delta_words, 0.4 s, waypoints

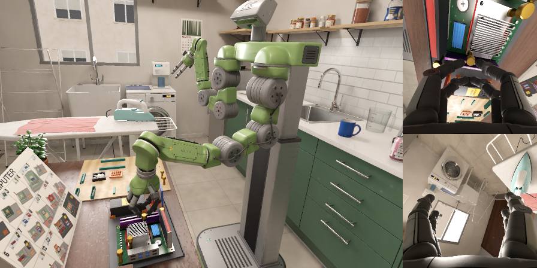R -124 143 1652, -45 62 65, -54 39 -74, 126, tips 18 -74 147, 18 74 147, -18 74 147, -18 -74 147. L -181 535 696, -14 98 11, -84 -6 -54, 19, tips 19 17 147, 18 -17 146, -18 -10 143, -18 9 143. Base. Camera 1381, 1 34 94, 100 -4 0

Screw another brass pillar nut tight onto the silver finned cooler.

R left 1 near 1t500500500m500500500r500500500 L left 8 near 14 ccw 55 open 4t500502500i500499500m500492503r500508502 B500500500
